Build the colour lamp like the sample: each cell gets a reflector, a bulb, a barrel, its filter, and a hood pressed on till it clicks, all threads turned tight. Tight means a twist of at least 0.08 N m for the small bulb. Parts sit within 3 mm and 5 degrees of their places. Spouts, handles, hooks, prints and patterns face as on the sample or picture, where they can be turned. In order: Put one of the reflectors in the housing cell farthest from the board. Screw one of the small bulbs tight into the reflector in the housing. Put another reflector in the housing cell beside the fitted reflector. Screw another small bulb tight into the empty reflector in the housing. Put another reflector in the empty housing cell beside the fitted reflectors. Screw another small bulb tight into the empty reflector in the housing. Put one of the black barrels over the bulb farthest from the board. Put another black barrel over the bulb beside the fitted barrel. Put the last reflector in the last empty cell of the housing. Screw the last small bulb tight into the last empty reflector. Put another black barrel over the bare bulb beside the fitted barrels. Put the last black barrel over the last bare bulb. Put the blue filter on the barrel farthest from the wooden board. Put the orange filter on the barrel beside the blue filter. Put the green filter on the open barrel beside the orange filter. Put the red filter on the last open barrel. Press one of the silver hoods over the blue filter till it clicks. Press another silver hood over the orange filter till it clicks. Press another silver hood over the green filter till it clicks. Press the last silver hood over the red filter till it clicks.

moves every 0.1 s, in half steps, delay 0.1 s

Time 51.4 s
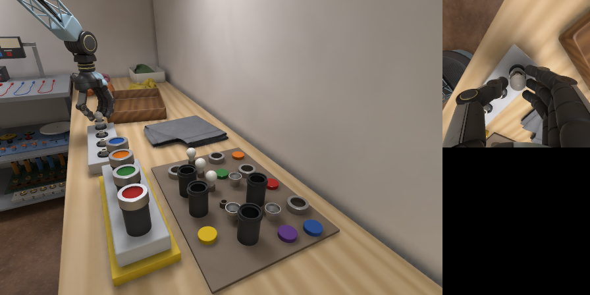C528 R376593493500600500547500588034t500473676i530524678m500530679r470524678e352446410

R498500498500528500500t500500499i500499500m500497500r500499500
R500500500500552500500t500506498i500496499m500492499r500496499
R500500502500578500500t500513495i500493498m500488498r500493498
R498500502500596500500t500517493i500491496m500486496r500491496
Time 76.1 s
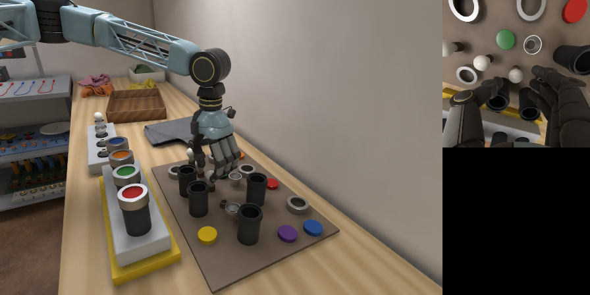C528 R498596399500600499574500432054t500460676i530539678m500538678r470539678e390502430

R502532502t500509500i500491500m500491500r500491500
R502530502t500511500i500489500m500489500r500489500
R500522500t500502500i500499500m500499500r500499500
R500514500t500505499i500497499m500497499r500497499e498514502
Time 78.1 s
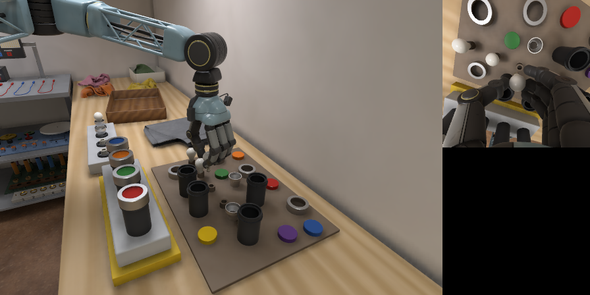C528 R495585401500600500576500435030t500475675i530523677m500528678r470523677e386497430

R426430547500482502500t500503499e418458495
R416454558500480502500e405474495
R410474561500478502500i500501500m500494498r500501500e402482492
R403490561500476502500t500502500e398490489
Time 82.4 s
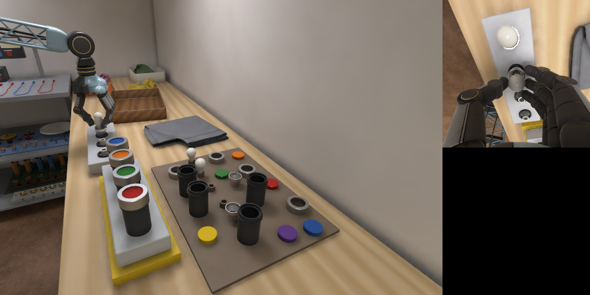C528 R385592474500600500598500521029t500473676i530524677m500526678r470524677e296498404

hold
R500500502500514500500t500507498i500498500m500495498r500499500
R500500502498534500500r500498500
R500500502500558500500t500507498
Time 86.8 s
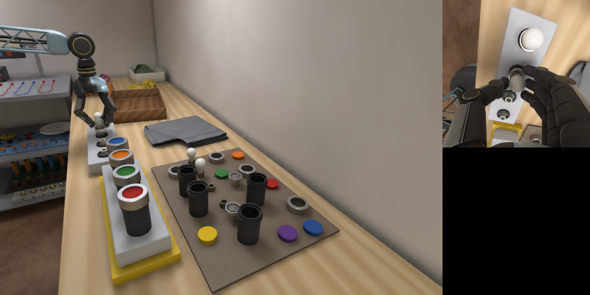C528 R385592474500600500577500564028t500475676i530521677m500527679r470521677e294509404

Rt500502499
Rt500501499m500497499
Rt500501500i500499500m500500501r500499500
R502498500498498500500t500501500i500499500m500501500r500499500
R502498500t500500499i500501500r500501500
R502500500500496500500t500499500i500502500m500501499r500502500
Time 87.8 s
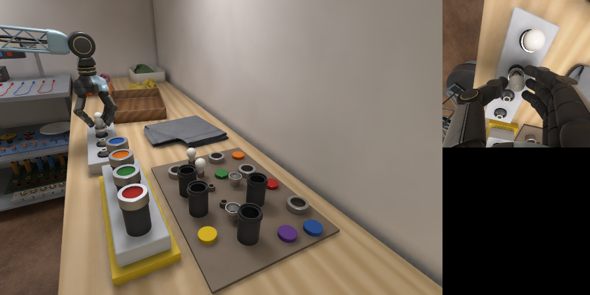C528 R385592475500600500571500570037t500470676i530525677m500531679r470525677e294509404

R500500498500432500500t500498500e500498500
R500500500500418500500m500499499
R500500500500414500500e500500500
R500500500500414500500i500501500r500501500
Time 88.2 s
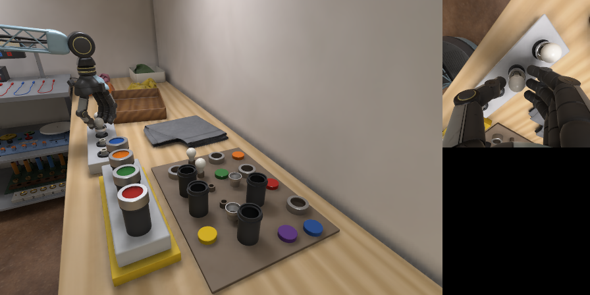C528 R385592474500600500530500595040t500467676i530529678m500531678r470529678e294508404

R502500500500414500500e504500503
R500498500500414500500
R500500498500414500500e504498503
R500500498500414500500
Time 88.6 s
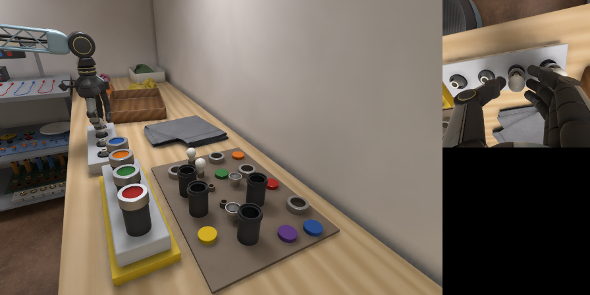C528 R385592475500600500469500595040t500467676i530530678m500531678r470530678e294508404

R502500500498414500500e502504502
R500500500498414500500
R500500500500412500500
R500500500500412500500e502492500
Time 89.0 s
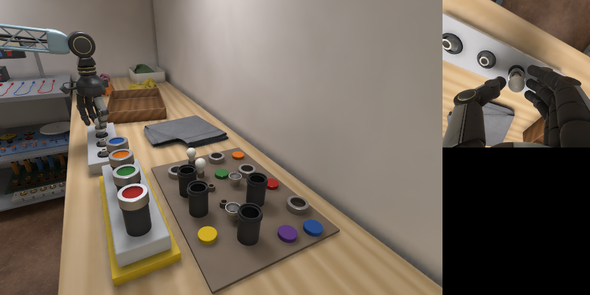C528 R385592474500600499420501560040t500467676i530530678m500531678r470530678e294507404

R500498500500414500500e500500500
R500500500500414500500
R500500500500414500500
R502502498500414500500e500498500
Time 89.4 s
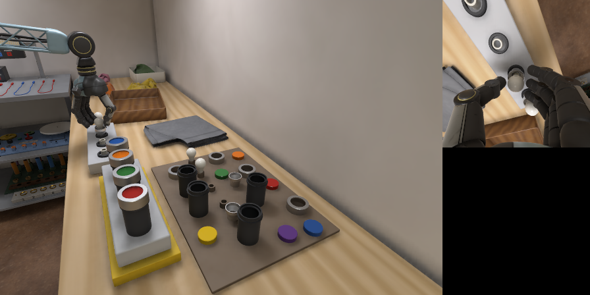C528 R385592474500600500400500501040t500467676i530530678m500531678r470530678e294506404

R502500500500414500500
R500500500500414500500
R500498500500414500500e502492500
R500498500500414500500
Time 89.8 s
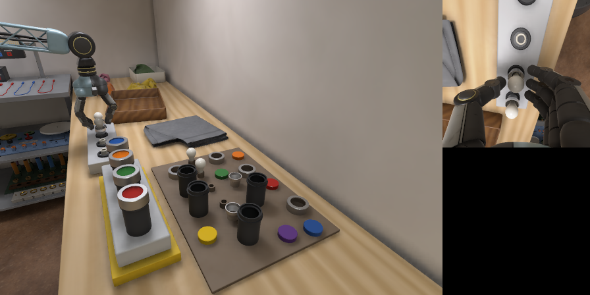C528 R385592474500600500418500443040t500467676i530530678m500531678r470530678e295505404

R500498500500414500500e500500500
R500498500500412500500
R500500500500412500500
R500500500500414500500e502492500
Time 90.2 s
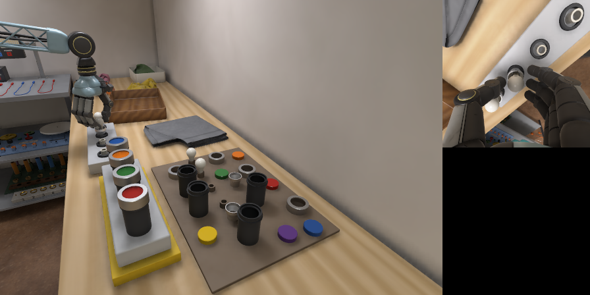C528 R385592474500600500466500406040t500467676i530530678m500531678r470530678e295504404

R500500498500414500500
R500500498500414500500e502494500
R500500500500414500500
R502500500500414500500e500498500
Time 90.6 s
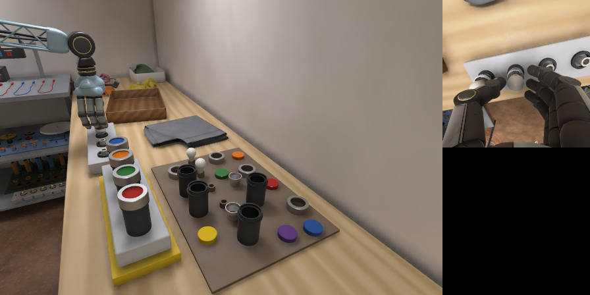C528 R385592474500600500527500404040t500467676i530530678m500531678r470530678e295502404

R500500500500414500500
R500500500500414500500
R500500500500414500500
R500498500500412500500e502492500
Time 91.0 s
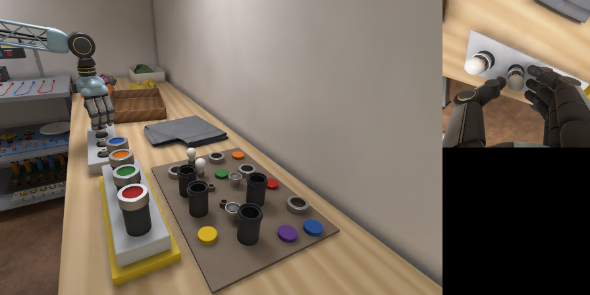C528 R385592474500600500578500437040t500467676i530530678m500531678r470530678e295500405

R500498500500412500500
R500500500500414500500
R502500500500414500500e502492500
R500500498500420500500
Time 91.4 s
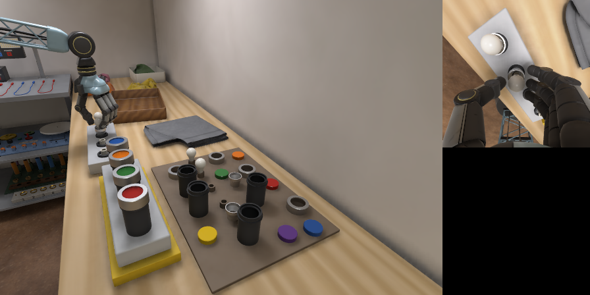C528 R385592475500600500600500495040t500467676i530530678m500531678r470530678e296498405

R500500500500448500500
R500500500500478500500
R502500500500492500500
R500498500500494500500
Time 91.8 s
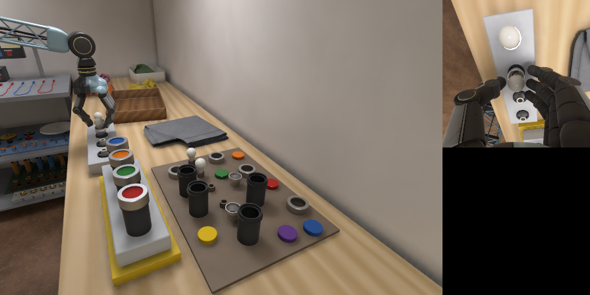C528 R385592474500600500596500527040t500467676i530530678m500531678r470530678e296497405

R500498500500494500500
R500500500500494500500
R500500500500494500500
R500500498500494500500
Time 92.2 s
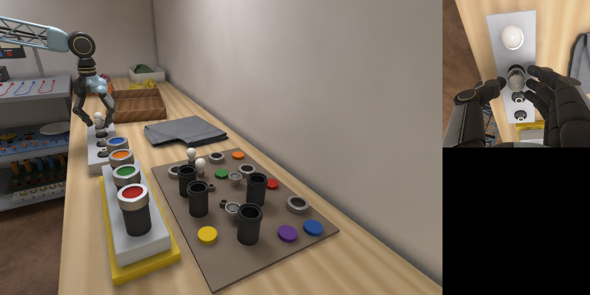C528 R385592474500600500595500531040t500467676i530530678m500531678r470530678e296497405

R500500498500494500500
R500500500500494500500
R500498502500492500500
R500500500500492500500
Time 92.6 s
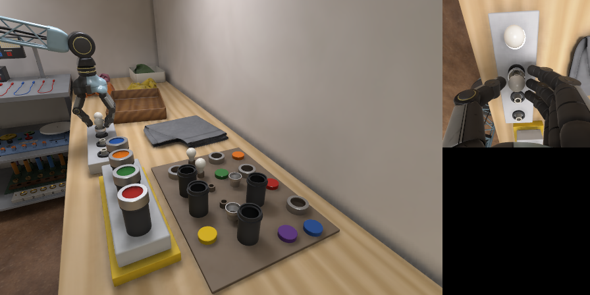C528 R385592474500600500594500535040t500467676i530530678m500531678r470530678e296496405

R500500500500494500500
R500500500500494500500
R500500500500494500500
R502500498500494500500
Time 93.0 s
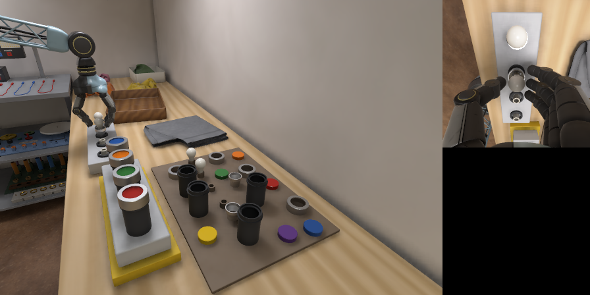C528 R385592475500600500592500540040t500467676i530530678m500531678r470530678e296496405

R505502495498494500500e511480504
R514510490496498501500e535434510
R514512488496498501500e557394512
R510506492498496500500e568378508
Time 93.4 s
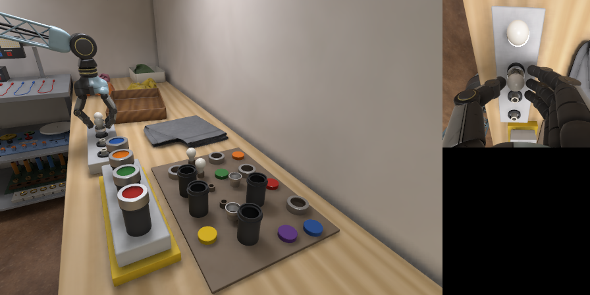C528 R386594473500600498591501542040t500467676i530530678m500531678r470530678e299490406

R496496501500492500500e567378498
R486486512504490499500e569382490
R485484514504488499500e553412489
R493488507502490500500e528456493
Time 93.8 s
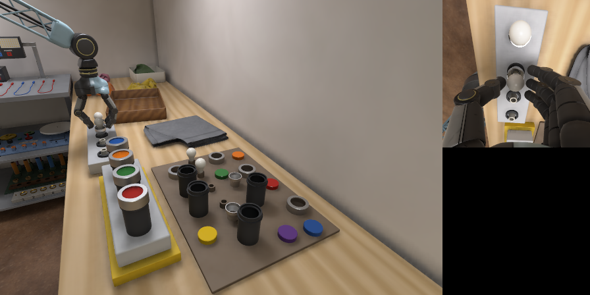C528 R386593474500600499588501548040t500467676i530530678m500531678r470530678e314466406

R496498501500492500500e511486498
R500502500500494500500e506494499
R500498500500494500500e504492499
R502498500500494500500e508492499
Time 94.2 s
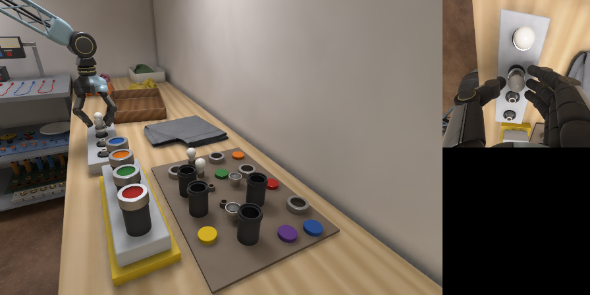C528 R385592474500600500585500553040t500467676i530530678m500531678r470530678e318459405

R500502500500494500500e516486501
R503502496500494500500e524478500
R503500496500494500500e529472499
R502498500500494500500e531474500
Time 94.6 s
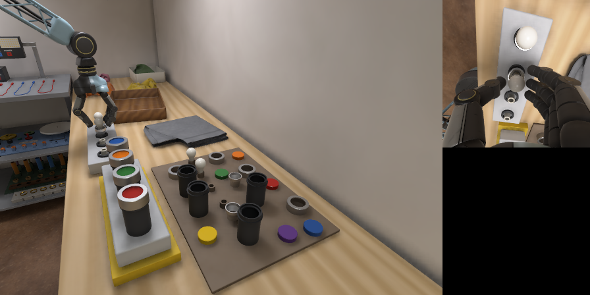C528 R385592474500600499583500556040t500467676i530530678m500531678r470530678e321456405

R498498502500492500500e531474498
R500500500500486500500e553458498
R500500498500474500500e590438496
R502498500500464500500e617430495
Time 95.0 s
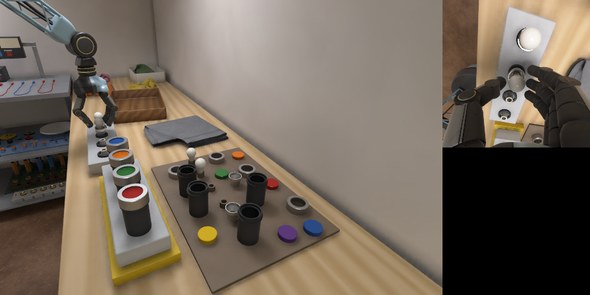C528 R385593474500600499578500563040t500467676i530530678m500531678r470530678e328450405

R502496502500460500500e617440493
R500496502500460502500e609454494
R498498502500462502500e599466494
R500498502502474500500e568478494
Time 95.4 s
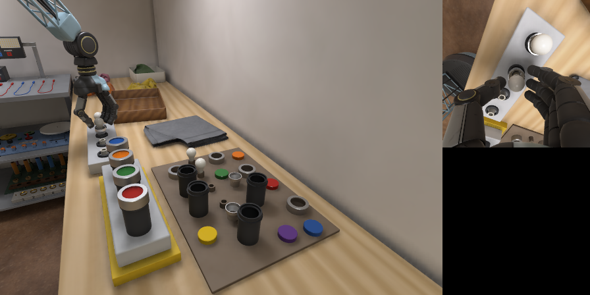C528 R385592474500600499557501582040t500467676i530530678m500531678r470530678e351438404

hold
hold
hold
R502500498
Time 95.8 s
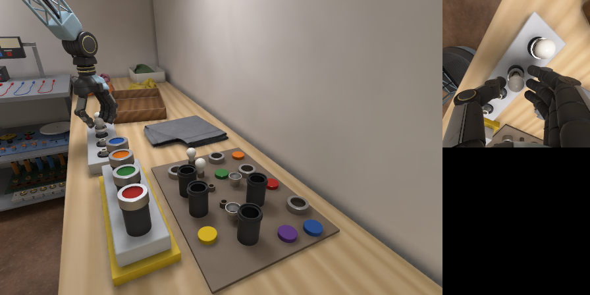C528 R385592475500600500550500587040t500467676i530530678m500531678r470530678e360435403

hold
hold
R502500498
hold
R500500498
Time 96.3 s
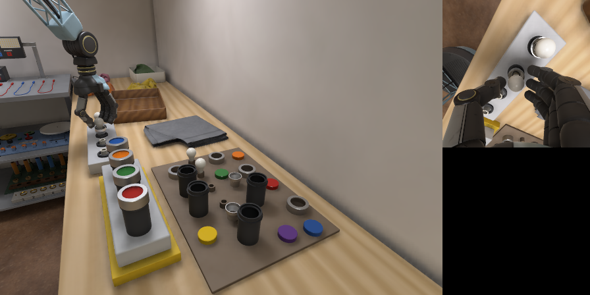C528 R385592474500600500550500587040t500467676i530530678m500531678r470530678e360435403

hold
hold
Rt500504499i500497500m500498500r500497500
R500500498500502500500t500506499i500495500m500496500r500495500
R500500498500504500500t500506500i500495500m500496500r500495500
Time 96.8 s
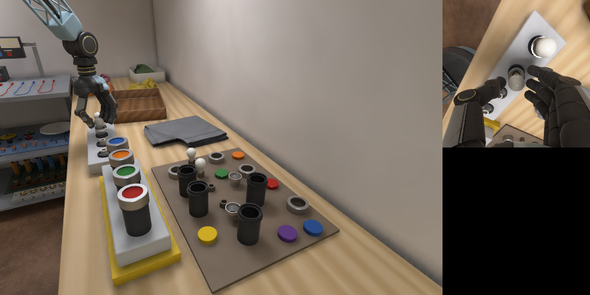C528 R385592474500600500550500587040t500467676i530530678m500530678r470530678e360435403

R500500500500510500500t500505500i500496500m500496500r500495500
R500500500500520502500t500501500i500499500m500500501r500499500
R500500500500536502500t500502499i500499500m500499500
R500500500500564500500t500505498i500498499m500497499r500499499
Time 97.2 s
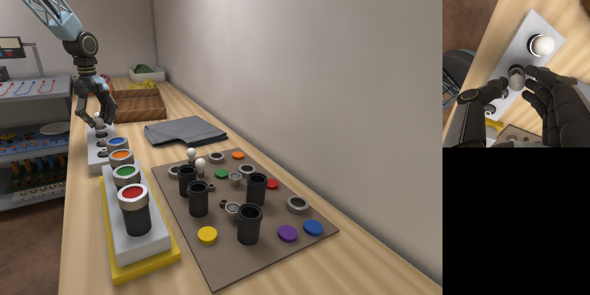C528 R385592474500600500557500582032t500472676i530525678m500528678r470524678e359435403

R498500502500590500500t500506498r500498499
R498500502500604500500t500507498i500496499m500495499r500496499
R500500502500606500500
R502500502500604500500
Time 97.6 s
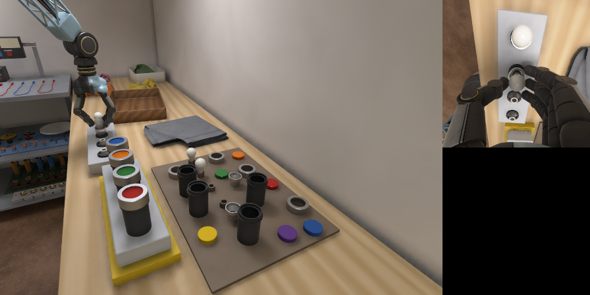C528 R385592474500600500592501539030t500473675i530523677m500527678r470523677e351438403

R502500502500602500500t500507498
R504500503500602500500m500495499
R504500501500600498500r500499500
R504500501500600498500
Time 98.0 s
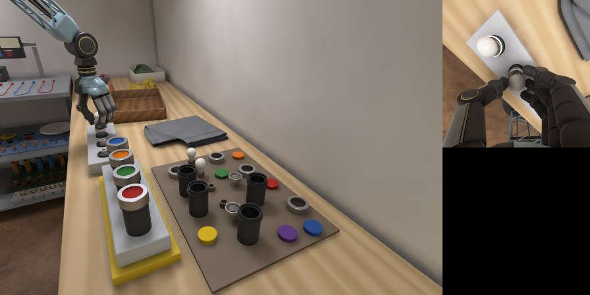C528 R384592474499600500594501467030t500474675i530521677m500527678r470521677e340443404

R504500501500598500500
R504500499500598500500
R504500499498596500500
R504500499498596500500
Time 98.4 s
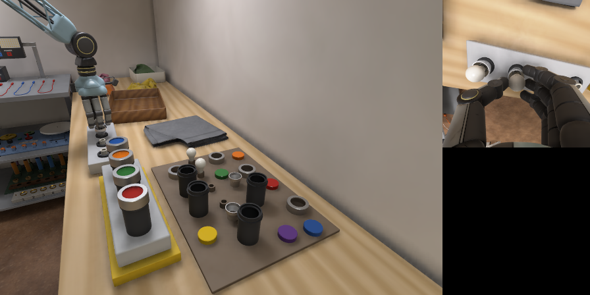C528 R384592474500600500550500414030t500474675i530521677m500527678r470520677e330448404

R507500497500596500500
R505500497500594500500
R505500495500592500500
R505502495498592500500
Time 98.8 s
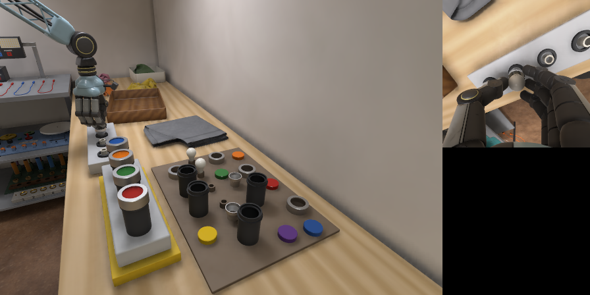C528 R385592475499600500485500401030t500473675i530521677m500527678r470520677e322455405

R505500495498592500500
R503502494498592500500
R503502494500592500500
R503502492500592500500
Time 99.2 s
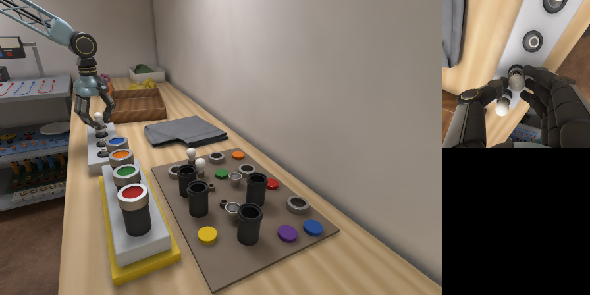C528 R385592475500600500428500431030t500473675i530521677m500527678r470520677e316461405

R501502492498590500500
R501502494498590500500i500499500m500494498
R501502494500590500500
R499502494500588500500
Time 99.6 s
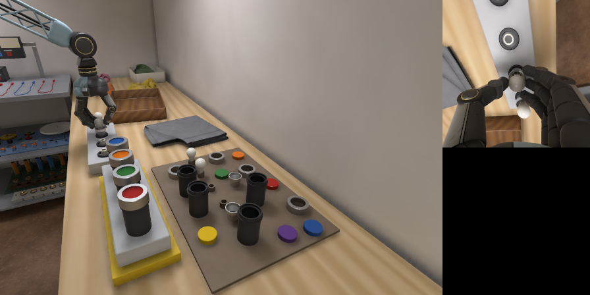C528 R385592475500600500401500489030t500474675i530520677m500527678r470520677e311468405

R499500496500588500500
R499500496500588502500
R499502496500588502500
R498502498500588500500
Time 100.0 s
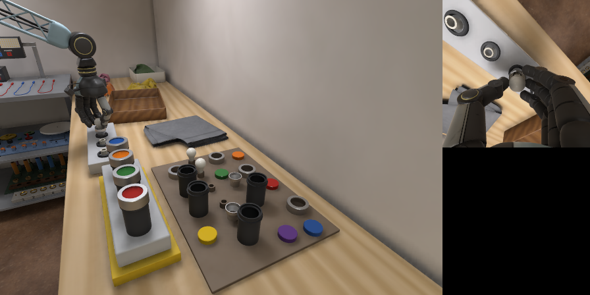C528 R385593474500600500413500550030t500474675i530520677m500527678r470520677e307473405

R498500498498588500500
R498500498500590500500
R500502498500590502500e487528502
R500502498500588500500
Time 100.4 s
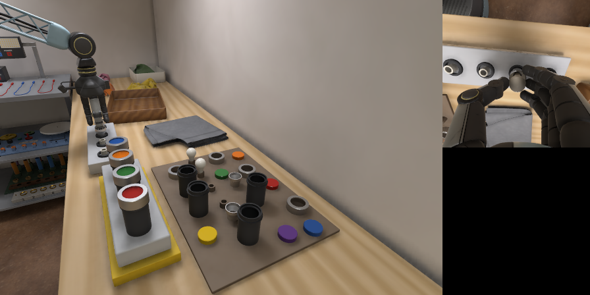C528 R385593474500600500460500592030t500475675i530520677m500528678r470520677e304478405

R500502500500588500500
R500500500500588500500
R500500500500588500500
R500500500500586500500
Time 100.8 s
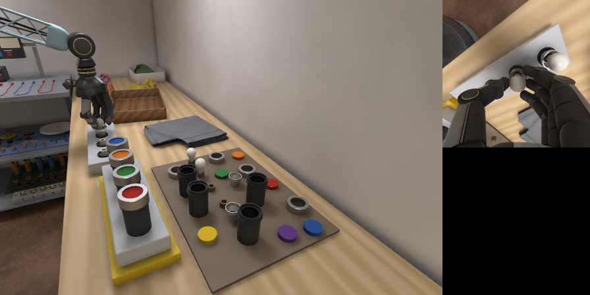C528 R385593474500600500522500598029t500475675i530520677m500528678r470520677e301483405

R502500500500580500500
R502502500500552500500
hold
R502500498t500505499m500492498
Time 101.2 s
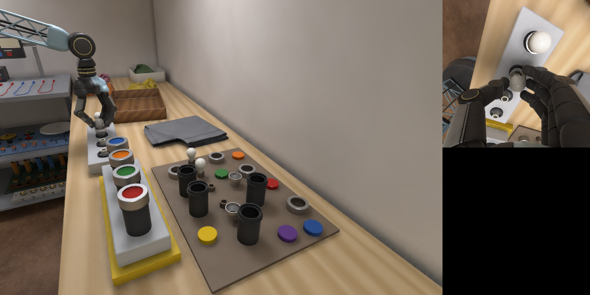C528 R385593474500600499568501573029t500475675i530520677m500528678r470520677e300486405

hold
Rt500504499m500494499
Rt500501500m500498500
R504500501t500499500m500501500
Ri500501500r500501500
R504500501500498500500t500499500i500502500m500501500r500502500
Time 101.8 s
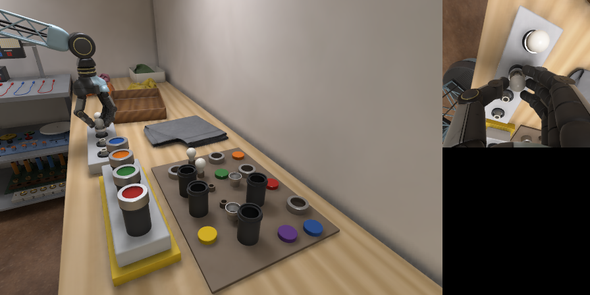C528 R385593474500600499569501572032t500474675i530520677m500529678r470520677e300486405

R502500500500494500500m500502500
R502500500500490500500t500498500i500504500m500504500r500504500
R500500500500480500500t500496499i500504500r500504500e498504500
R500500500500466500500t500496499m500502500
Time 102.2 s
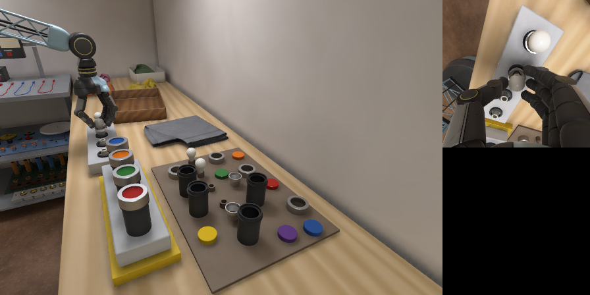C528 R385593474500600499565501576036t500472675i530523677m500531678r470523677e300486405

R500500500500442500500i500502500m500499500r500502500
R500498498502424500500t500498501i500505501r500504501
R500500498500416500500r500504501
R500500500500416500500i500504501m500499500r500504501
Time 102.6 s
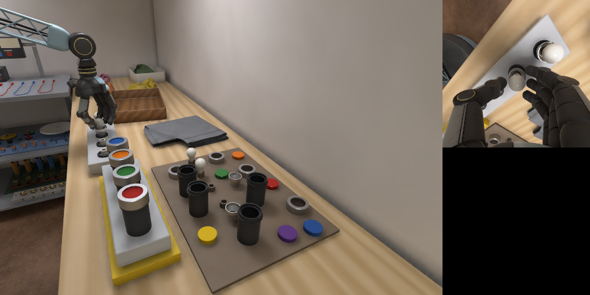C528 R385593474500600500527500596040t500468675i530527677m500531678r470527677e301484405

R500500502500414500500
R500498500500414500500i500502500
R500500498500412500500r500501500e508482499
R500498500500412500500
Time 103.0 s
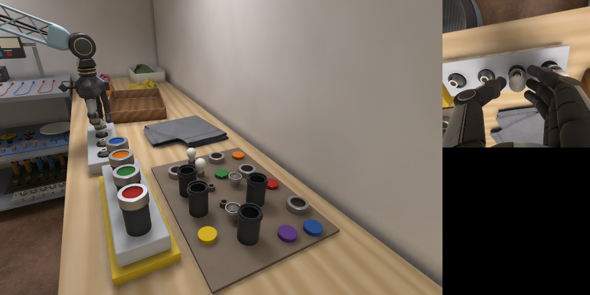C528 R385593474500600500467500594040t500468676i530530678m500531678r470530678e303479405

R500500500500410500500
R502500500500410500500
R500500500500412500500
R500500500500412500500
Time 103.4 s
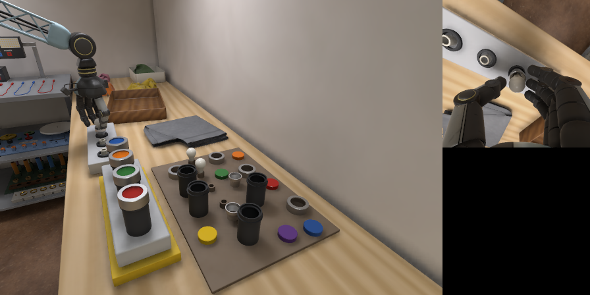C528 R385593474500600500417500555040t500468676i530531678m500531678r470530678e306475405

R500498500500412500500
R500498500500410500500
R500500500500410500500
R500500500500412500500
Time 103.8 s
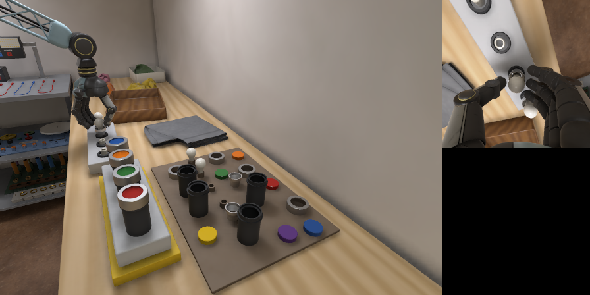C528 R385593474499600500400499495040t500468676i530531678m500531678r470530678e310469405

R500500500500412500500e516482501
R502498500500412498500
R500498500500410500500
R500498500500408500500
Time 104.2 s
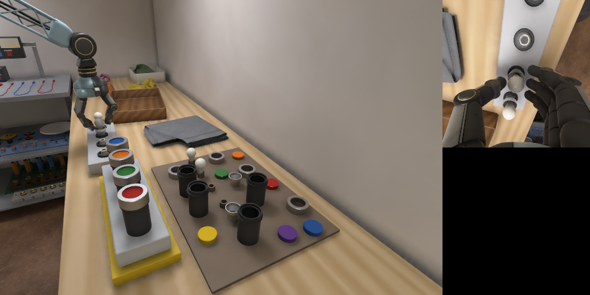C528 R385593474500600500423500437040t500468676i530531678m500531678r470530678e314464405

R502500500500408500500
R500500498500408500500
R498498500500408500500
R500498500500408500500e543460498
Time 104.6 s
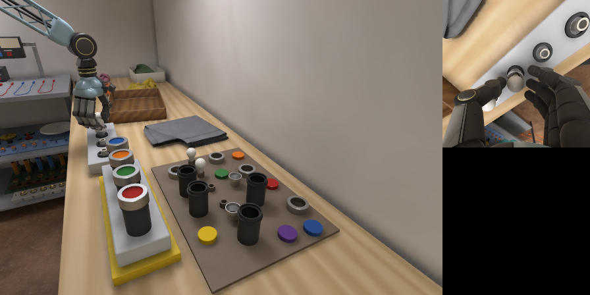C528 R385593474500600500478500402040t500468676i530531678m500531678r470530678e320458405

R500500500500406500500
R502500500500404500500
R500500500500404500500
R500498500500404500500
